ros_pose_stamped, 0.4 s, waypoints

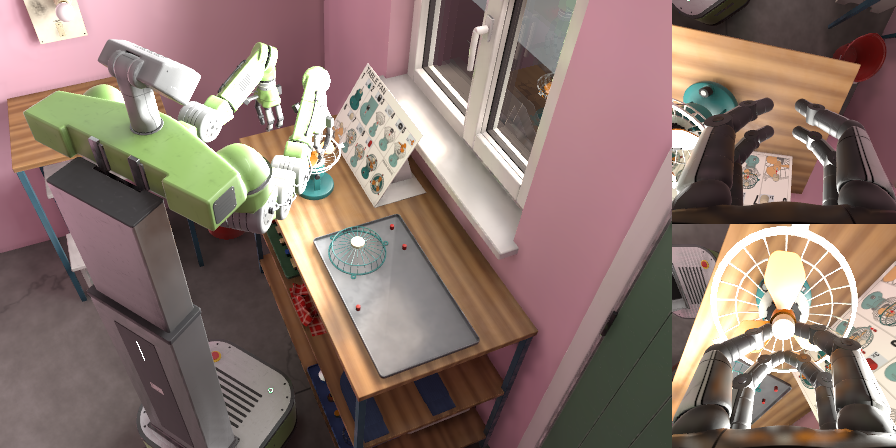R 635 -22 184, 0 0 -100, 100 2 0, 17, tips 18 -17 145, 18 17 146, -18 5 145, -18 -5 145. L 667 194 170, 0 0 -100, 45 89 0, 23, tips 18 19 146, 18 -20 147, -18 -20 146, -18 19 146. Base. Camera -628 -888 1486, 57 36 -74, 53 -85 0
right_pose: {position: {x: 0.6352, y: -0.0218, z: 0.1835}, orientation: {x: 0.700, y: 0.714, z: -0.002, w: 0.001}}
right_gripper: {position: 0.0173}
right_thumb: {thumb_x: 0.0179, thumb_y: -0.0167, thumb_z: 0.1453}
right_index: {index_x: 0.0184, index_y: 0.0166, index_z: 0.1459}
right_middle: {middle_x: -0.0184, middle_y: 0.0045, middle_z: 0.1454}
right_ring: {ring_x: -0.0184, ring_y: -0.0045, ring_z: 0.1454}
left_pose: {position: {x: 0.6670, y: 0.1941, z: 0.1703}, orientation: {x: 0.232, y: 0.973, z: 0.000, w: 0.000}}
left_gripper: {position: 0.0229}
left_thumb: {thumb_x: 0.0184, thumb_y: 0.0193, thumb_z: 0.1462}
left_index: {index_x: 0.0184, index_y: -0.0196, index_z: 0.1466}
left_middle: {middle_x: -0.0184, middle_y: -0.0198, middle_z: 0.1464}
left_ring: {ring_x: -0.0184, ring_y: 0.0188, ring_z: 0.1464}
base: {forward: 0.0000, left: 0.0000, turn_left: 0.000}

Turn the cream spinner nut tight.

right_pose: {position: {x: 0.6331, y: -0.0213, z: 0.1858}, orientation: {x: 0.743, y: 0.669, z: -0.001, w: 0.001}}
right_gripper: {position: 0.0028}
right_thumb: {thumb_x: 0.0189, thumb_y: 0.0140, thumb_z: 0.1283}
right_index: {index_x: 0.0184, index_y: -0.0264, index_z: 0.1171}
right_middle: {middle_x: -0.0184, middle_y: -0.0353, middle_z: 0.1135}
right_ring: {ring_x: -0.0184, ring_y: 0.0353, ring_z: 0.1135}
left_pose: {position: {x: 0.6663, y: 0.1943, z: 0.1705}, orientation: {x: 0.232, y: 0.973, z: 0.000, w: 0.001}}
left_thumb: {thumb_x: 0.0184, thumb_y: 0.0186, thumb_z: 0.1462}
left_index: {index_x: 0.0184, index_y: -0.0204, index_z: 0.1463}
left_middle: {middle_x: -0.0184, middle_y: -0.0200, middle_z: 0.1467}
base: {forward: 0.0001, left: 0.0000, turn_left: 0.000}
